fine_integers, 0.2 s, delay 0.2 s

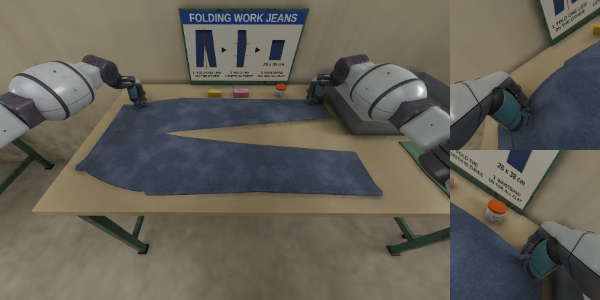R 1003 -446 818, 1 0 -100, 100 -1 1, 2, tips 23 51 150, 30 72 152, 6 74 152. L 977 426 821, 1 0 -100, -100 0 -1, 15, tips 22 -42 152, 30 -78 154, 6 -78 154. Base. Head 0 49. Camera 234 0 1312, 66 0 -75, 0 -100 0
100297,-44619,81815,22240,22049,163,169,2279,5083,14959,3017,7207,15211,582,7376,15196,97736,42574,82063,-22145,22233,-140,1525,2171,-4241,15193,2985,-7797,15392,600,-7814,15427,0,0,0,5,8486

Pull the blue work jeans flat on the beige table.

100430,-44582,81331,22234,22045,153,551,2147,4687,15128,2953,7194,15368,579,7397,15396,97786,42679,81503,-22144,22228,-122,398,2244,-4904,15102,2954,-7137,15287,603,-7302,15269,-12,-1,0,0,8489
